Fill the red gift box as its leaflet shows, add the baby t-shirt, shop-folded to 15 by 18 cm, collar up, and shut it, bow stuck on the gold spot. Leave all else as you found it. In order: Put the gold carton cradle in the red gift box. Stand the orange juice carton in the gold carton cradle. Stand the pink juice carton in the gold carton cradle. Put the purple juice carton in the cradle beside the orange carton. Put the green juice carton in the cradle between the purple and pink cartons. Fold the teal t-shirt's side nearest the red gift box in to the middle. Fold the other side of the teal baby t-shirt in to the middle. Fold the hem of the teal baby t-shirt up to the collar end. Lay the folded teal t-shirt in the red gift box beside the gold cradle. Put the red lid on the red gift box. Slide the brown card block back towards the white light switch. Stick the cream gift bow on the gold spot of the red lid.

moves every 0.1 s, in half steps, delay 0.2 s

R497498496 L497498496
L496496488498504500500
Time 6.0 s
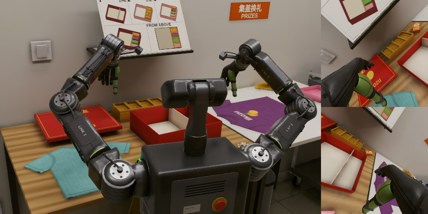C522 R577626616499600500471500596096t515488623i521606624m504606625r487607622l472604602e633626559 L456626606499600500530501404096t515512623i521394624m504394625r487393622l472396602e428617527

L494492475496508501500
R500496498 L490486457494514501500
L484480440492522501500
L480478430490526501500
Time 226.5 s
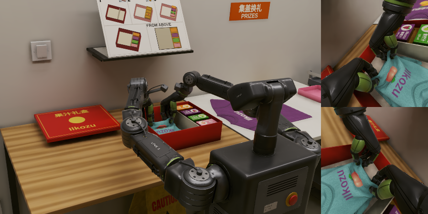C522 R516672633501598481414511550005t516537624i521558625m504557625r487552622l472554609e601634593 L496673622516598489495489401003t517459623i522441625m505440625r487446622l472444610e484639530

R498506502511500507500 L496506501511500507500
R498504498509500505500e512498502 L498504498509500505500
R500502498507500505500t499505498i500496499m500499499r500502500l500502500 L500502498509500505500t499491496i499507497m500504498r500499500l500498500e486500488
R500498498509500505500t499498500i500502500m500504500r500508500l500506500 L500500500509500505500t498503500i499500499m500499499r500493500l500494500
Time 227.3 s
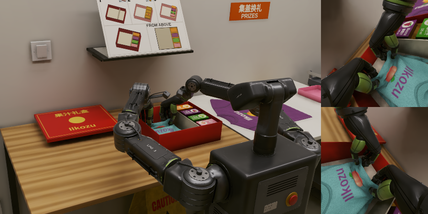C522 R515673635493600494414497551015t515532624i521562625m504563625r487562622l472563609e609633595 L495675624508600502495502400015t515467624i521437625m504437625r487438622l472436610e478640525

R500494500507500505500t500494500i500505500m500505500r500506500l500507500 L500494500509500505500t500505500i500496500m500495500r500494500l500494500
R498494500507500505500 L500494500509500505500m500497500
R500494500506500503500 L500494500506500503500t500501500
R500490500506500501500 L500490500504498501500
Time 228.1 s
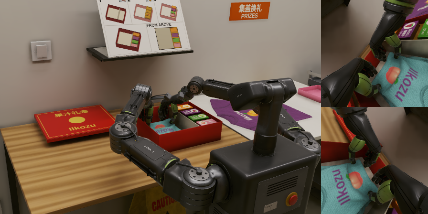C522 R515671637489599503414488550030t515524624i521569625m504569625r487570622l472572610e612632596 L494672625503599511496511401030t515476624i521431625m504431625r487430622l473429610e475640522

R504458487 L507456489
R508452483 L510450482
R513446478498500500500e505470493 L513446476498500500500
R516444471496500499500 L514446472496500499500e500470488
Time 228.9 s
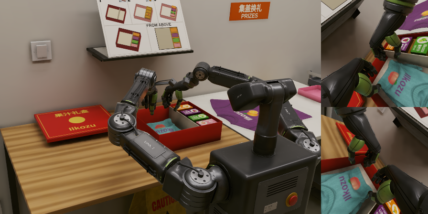C522 R519651629488599503414488550030t515524624i521569625m504569625r487570622l472572610e617622593 L499652617503599511495511401030t515476624i521431625m504431625r487430622l473429610e474630518

L505490491
R501494496
hold
L502498498
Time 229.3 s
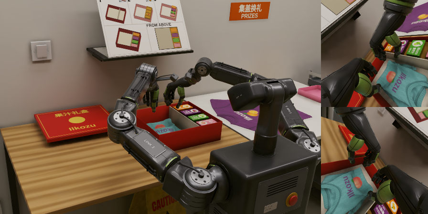C522 R520648627490599501414491550030t515524624i521569625m504569625r487570622l472572610e617620592 L500650615505599509496509401030t515476624i521431625m504431625r487430622l473429610e474628518

R504498497
R514494498 L505494495498498500500
R526488498498498500500 L509492493496496499500
R542482500 L517492490494496499500
R555480500496496499500 L520490487492494499500
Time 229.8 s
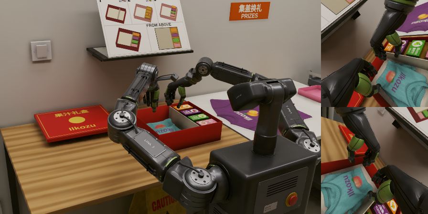C522 R522648626490599501414491550030t515524624i521569625m504569625r487570622l472572610e618620593 L500649615505600508496508400030t515476624i521431625m504431625r487430622l473429610e474628518

R561478500496496499500 L522488485492492497500
R561476500496496499500 L520488485492492497500
R561476500496496499500 L520490485490492497500
R558478498496494499500 L520490487490492497500
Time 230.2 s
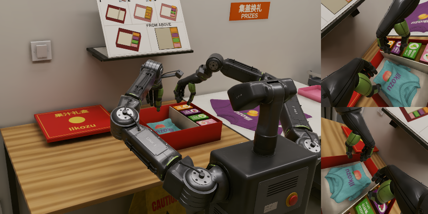C522 R533644627490599498413492548030t515524624i521569625m504569625r487570622l472572610e627620593 L504648612507600503502502400030t515476624i521431625m504431625r487430622l473429610e476625519

R561480500e544496494 L523490489492492497500
R561482502498496498500 L529492488492492497500
R561484502498496498500 L533494489492492497500
R559488502497496496500 L537496493492492499500
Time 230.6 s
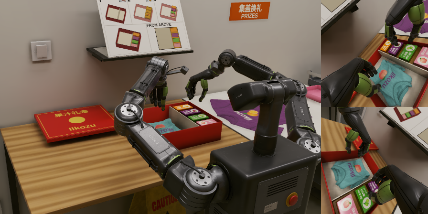C522 R546640627491599495411494545030t515524624i521569625m504569625r487570622l472572610e636620593 L509646610509600496508495400030t515476624i521431625m504431625r487430622l473429610e479623520

R559488504 L540498494492494499500
R559488504497498496500 L540498494492494499500
R561488504497496496500 L539498492492492499500
R559488504 L539498492492492499500
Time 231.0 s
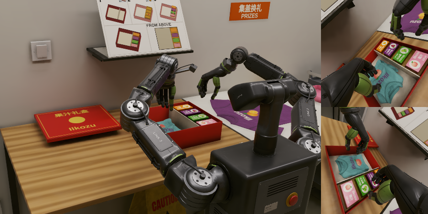C522 R561637628493600493410497543030t515524624i521569625m504569625r487570622l472572610e647622591 L519646608510599489513488402030t515476624i521431625m504431625r487430622l473429610e485620524

R559486504500496498500e533500489 L537498493492492497500
R557488502499496496500 L537498493492492497500
R547490502 L531498494494494499500
R535492501 L522498495496496501500
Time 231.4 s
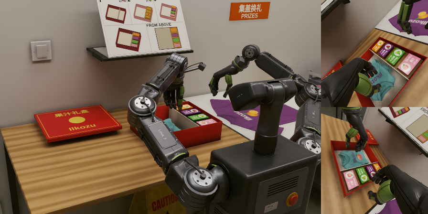C522 R574635630495600492409499541030t515524624i521569625m504569625r487570622l472572610e654623589 L527646607513598484519482404030t515476624i521431625m504431625r487430622l473429610e490618527

R516494500 L509498495
R504496497 L501498496
hold
hold
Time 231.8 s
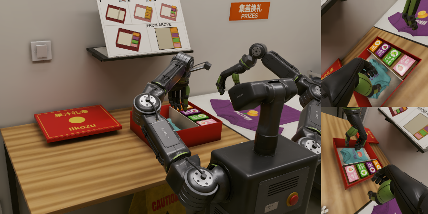C522 R579634630496600492409499540030t515524624i521569625m504569625r487570622l472572610e657623588 L530646607513598482521480404030t515476624i521431625m504431625r487430622l473429610e493617528

hold
R500498498500498500500
hold
hold
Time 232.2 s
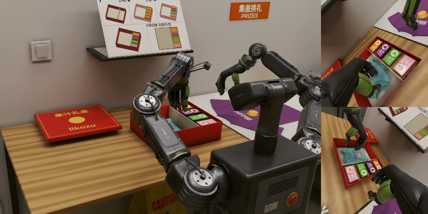C522 R579634630496600492408499540030t515524624i521569625m504569625r487570622l472572610e656623588 L530646607513598482521480404030t515476624i521431625m504431625r487430622l473429610e493617528

L497496496
hold
hold
L499498496
Lt504498500i500495501m500499500
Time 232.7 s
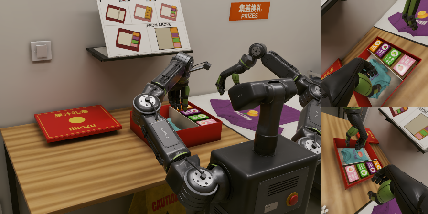C522 R579635630496600492408500540030t515524624i521569625m504569625r487570622l472572610e656623588 L530645607513598482521480404030t515476624i521431625m504431625r487430622l473429610e492617528

Lt529485497i501476500m500488503r500495501l500499500
Lt548465485i503453492m500458502r499476502l496489499
Lt547447469i505439478m500439493r497447492l493475495
Lt520440457i504453476m500433475r496436478l489459484
Lt493450461i503474480r497455479l492464481
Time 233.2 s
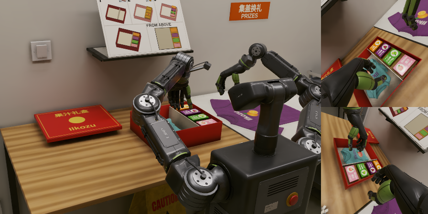C522 R579635630496600492408500540030t515524624i521569625m504569625r487570622l472572610e656623588 L530646607513598482521480404040t553455618i523397623m504404630r487415624l471422609e492617528

Lt487472478i501490490l495475482
Lt494491492i501497497m501496496
Lt496504506i501506506m501523516r500507505l499497497
Lt493512514i502517515m501580517r503553519l502522514
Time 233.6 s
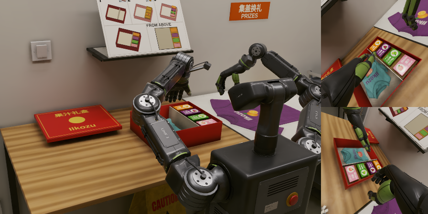C522 R579635630496600492408500540030t515524624i521569625m504569625r487570622l472572610e656623588 L530646607513598482521480404029t559398575i527358599m504349605r483360603l461379588e492617528

Lt484518517i502522516m501606478r506595494l511566511
Lt476519513i501523514m501581442r507589454l517581478
Lt482513508r503549438l513557455
Lt490506502r501510459l508519457
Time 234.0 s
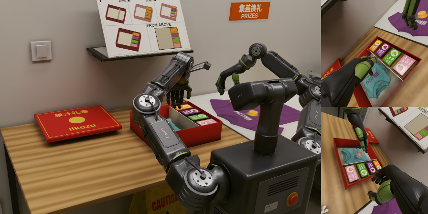C522 R579635630496600492408500540030t515524624i521569625m504569625r487570622l472572610e656623588 L530646607513598482521480404000t548412591i529377615m505446608r488436614l468424604e492617528

Lt497502500i500504502m500500493l503501483
Lt498501501m500500497l501499495
L500498498498502500500t500501500r500500499l500500498
L498500498498504500500
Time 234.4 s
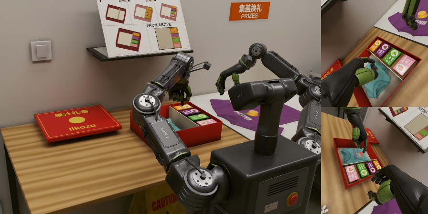C522 R579635630496600492408500540030t515524624i521569625m504569625r487570622l472572610e656623588 L530646607513598482521480404000t533421595i529389621m506460565r490463560l478463557e492617528

L496504499498506500500t501501499
L494506497496510501500l501500499
L494506497494514501500
L494506499494514501500e511500507
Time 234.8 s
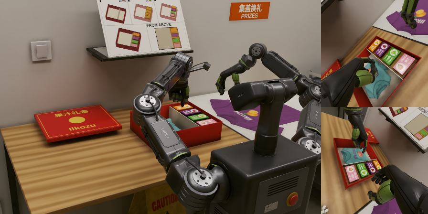C522 R579635630496600492408500540030t515524624i521569625m504569625r487570622l472572610e656623588 L529646607512597480518478404000t533422595i529390621m506460564r490463559l478463555e493618528

L494506499494512501500t499500500
L495508497496512503500
L498514498498510502500
L502520500498506500500
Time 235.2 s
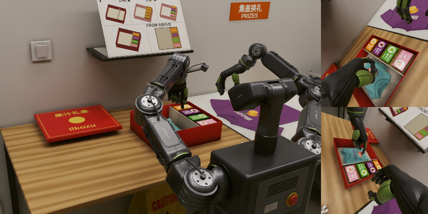C522 R579635630496600492408500540030t515524624i521569625m504569625r487570622l472572610e656623588 L528648607509596475508474404000t533422594i529390621m506460564r490463559l478462555e494618529

L506524499498504500500
L510528499
L510530499
L508532499
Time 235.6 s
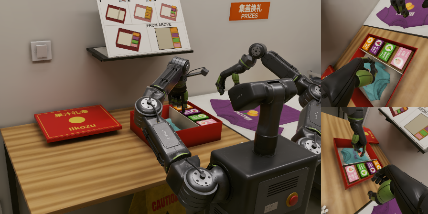C522 R579635630496600492408500540030t515524624i521569625m504569625r487570622l472572610e656623588 L529653607506596473504472404000t532422595i529390621m506460564r490463559l478462555e494621531

L506534499
L504532497
L504532497
L502532498
